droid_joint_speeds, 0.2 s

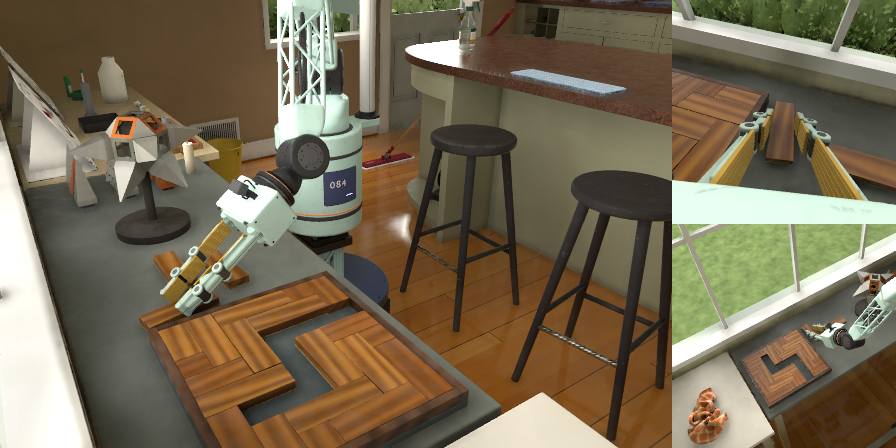R joints 33 49 108 62 -43 156, 704 -687 40, 15 -82 -55, -98 -18 0, 43. Torso joints 17. Base. Camera 1561 -887 581, -77 47 -44, 53 85 -2

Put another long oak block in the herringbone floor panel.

[-0.01, -0.09, 0.01, 0.08, 0.03, -0.10, 0.81, 0.000, 0.000, 0.000, 0.00]
